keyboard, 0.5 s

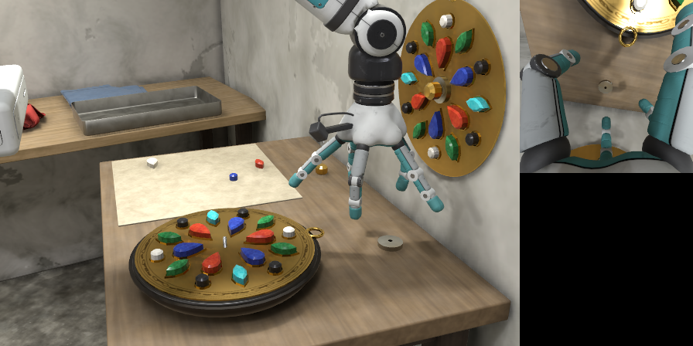R 162 361 788, 0 100 0, 44 0 90, 121, tips 0 -70 147, 112 -37 129, 40 55 147, -40 54 147, -110 -36 132. Base. Camera 470, -1 38 93, 100 3 0

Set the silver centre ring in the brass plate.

> d13 f16 w6 x36 thumb 0 12 0 middle -11 -14 0 ring 10 -15 0
